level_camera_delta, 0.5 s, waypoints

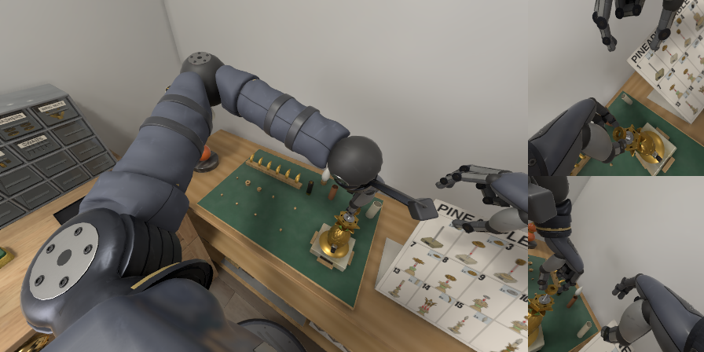R 360 285 211, -5 86 50, -8 -50 86, 59, tips 15 10 125, 24 83 125, 7 84 125, -10 40 66, -22 39 59. L 222 373 263, 0 100 1, -78 0 -63, 12, tips 15 -28 124, 15 -66 125, 7 -45 63, -10 -42 56, -22 -42 51. Base. Camera 612, 0 71 70, 100 0 0

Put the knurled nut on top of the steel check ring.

R500500500500500500499t500501500i500499500m500499500r500500500l500500500 L499505500500500500488t500490498i502510497m500500500r500500500l500500500
